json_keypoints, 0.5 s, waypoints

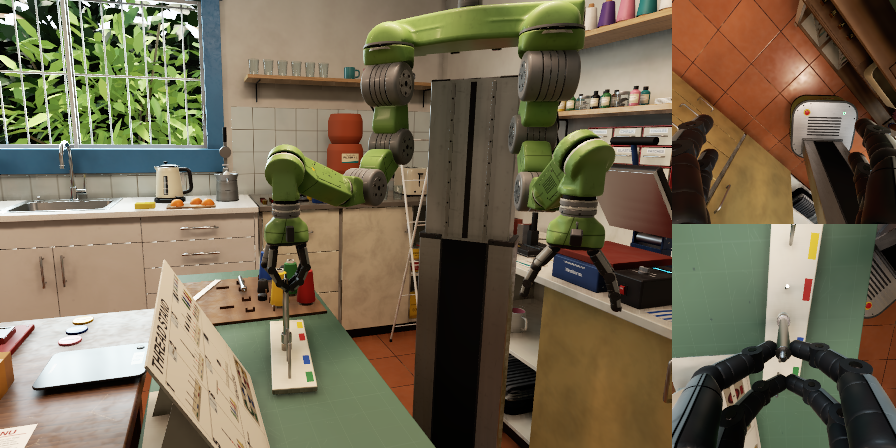R 486 -255 176, 0 0 -100, -70 71 0, 9, tips 19 -13 146, 18 12 146, -18 7 146, -18 -4 146. L 358 288 207, 0 0 -100, 0 -100 0, 126, tips 18 74 147, 18 -74 147, -18 -74 147, -18 74 147. Base. Camera 1263 288 484, -86 -47 -18, -48 88 1
{"right": {"points": [486.7, -254.9, 296.2, 496.7, -265.2, 176.2, 476.3, -244.5, 176.2], "thumb": [18.6, -12.8, 146.0], "index": [18.4, 12.3, 146.3], "middle": [-18.4, 7.4, 146.0], "ring": [-18.4, -3.8, 145.9]}, "left": {"points": [358.2, 287.5, 327.3, 358.1, 214.6, 207.2, 358.2, 360.7, 207.4], "thumb": [18.4, 74.0, 146.6], "index": [18.4, -74.1, 146.5], "middle": [-18.4, -74.1, 146.5], "ring": [-18.4, 74.1, 146.5]}, "base": [0.0, 0.0, 0.000]}

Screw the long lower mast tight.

{"right": {"points": [491.2, -273.5, 296.4, 488.1, -282.7, 176.4, 493.8, -263.5, 176.4], "thumb": [18.8, -5.2, 143.1], "index": [18.4, -0.4, 141.4], "middle": [-18.4, -4.9, 140.4], "ring": [-18.4, 8.8, 139.7]}, "left": {"points": [357.9, 287.5, 327.3, 357.9, 214.6, 207.2, 358.0, 360.7, 207.4]}, "base": [0.0, -0.1, 0.000]}
